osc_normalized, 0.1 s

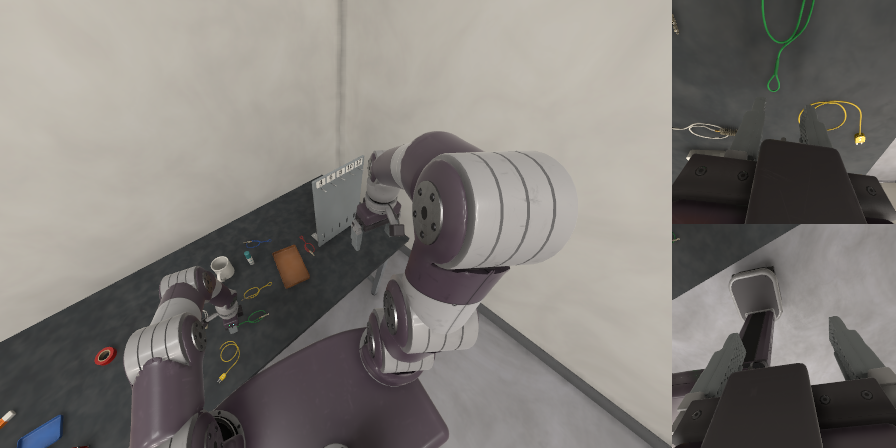R 299 -286 548, 0 0 -100, 0 -100 0, 94. L 459 219 60, -1 21 -98, -100 -2 1, 40. Base. Camera 12 -35 1028, 59 -29 -76, -44 -90 0

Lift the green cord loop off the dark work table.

[0.000, 0.000, 0.000, 0.000, 0.000, 0.000, -1.00, 0.006, -0.001, -0.015, 0.000, 0.000, 0.000, 0.22, 0.000, 0.000, 0.000]
